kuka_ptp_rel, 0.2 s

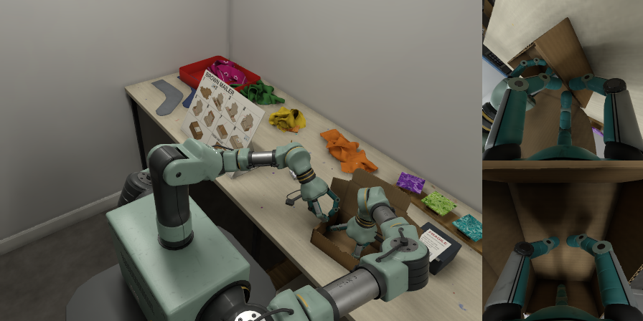R joints 93 14 -112 70 -105 80 54, 610 -78 17, 6 3 -100, -92 38 -4, 75, tips 0 -15 147, 15 7 146, -92 50 134. L joints 63 29 -58 86 -117 79 120, 598 36 74, 15 -66 -74, -7 74 -67, 15, tips 0 20 135, 14 -2 135, -13 -1 134. Torso joints 331. Base. Camera -149 -433 984, 48 61 -63, 80 -60 3

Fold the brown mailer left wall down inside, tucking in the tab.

R: PTP_REL {A1 0.13, A2 0.20, A3 -0.01, A4 0.59, A5 -0.16, A6 -0.09, A7 0.44}
R: GRIP(89.4)
L: PTP_REL {A1 -0.01, A2 0.22, A3 0.03, A4 0.67, A5 -0.16, A6 0.03, A7 0.46}
L: GRIP(15.9)
L: SET_thumb({thumb_x 0.0, thumb_y -2.3, thumb_z -1.0})
L: SET_index({index_x 1.5, index_y -0.6, index_z -1.7})
L: SET_middle({middle_x -2.4, middle_y -0.4, middle_z -0.6})
